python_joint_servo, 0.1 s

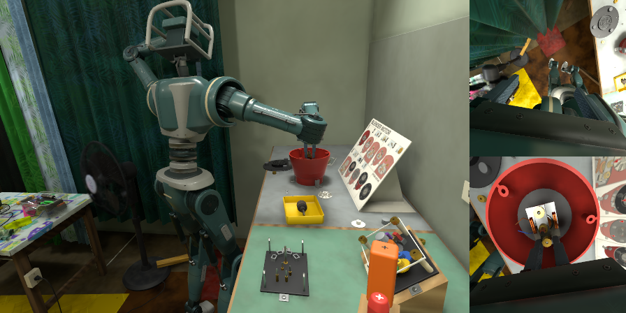R joints 45 63 -48 108 -108 95 2, 420 -337 141, 1 0 -100, 56 -83 0, 21. L joints 6 131 41 114 -31 104 -133, 247 252 523, 0 0 -100, 0 -100 0, 110. Torso joints 471. Base. Camera -627 -983 541, 64 70 -30, 72 -69 -8
right.servo_j([0.779, 1.107, -0.837, 1.880, -1.881, 1.660, 0.034])
right.gripper.move(0.021)
left.servo_j([0.104, 2.291, 0.716, 1.998, -0.537, 1.819, -2.326])
left.gripper.move(0.110)
torso.move(0.471)
base.move(0.000, 0.000, 0.000)

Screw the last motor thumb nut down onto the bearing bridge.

right.servo_j([0.791, 1.084, -0.843, 1.872, -1.890, 1.671, 0.044])
